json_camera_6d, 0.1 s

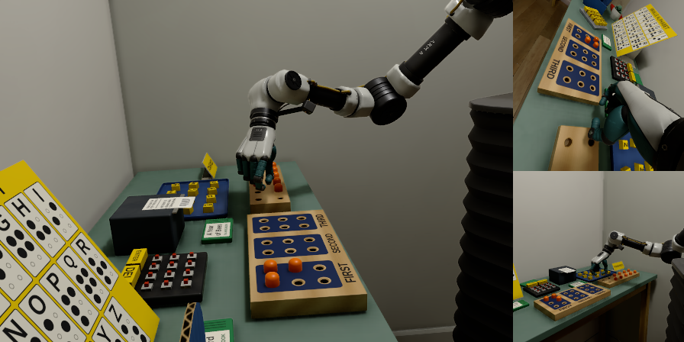R 19 40 931, 6 96 27, -31 28 -91, 16, tips 18 25 107, 17 69 108, 7 44 74, -10 40 66, -22 39 59. Base. Camera 365, -6 -96 -27
{"arm": {"position": [0.019, 0.040, 0.931], "rotation": [0.950, 0.034, -0.312, -0.309, 0.276, -0.910], "gripper": 0.016, "thumb": [0.018, 0.025, 0.107], "index": [0.017, 0.069, 0.108], "middle": [0.007, 0.044, 0.074], "ring": [-0.010, 0.040, 0.066], "little": [-0.022, 0.039, 0.059]}, "base": [0.000, 0.000, 0.000]}

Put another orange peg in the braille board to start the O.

{"arm": {"position": [0.014, 0.026, 0.986], "rotation": [0.935, 0.044, -0.353, -0.351, 0.274, -0.895], "gripper": 0.016, "thumb": [0.017, 0.025, 0.107], "index": [0.018, 0.069, 0.108], "middle": [0.007, 0.044, 0.074], "ring": [-0.010, 0.040, 0.066], "little": [-0.021, 0.039, 0.059]}, "base": [0.000, 0.000, 0.000]}
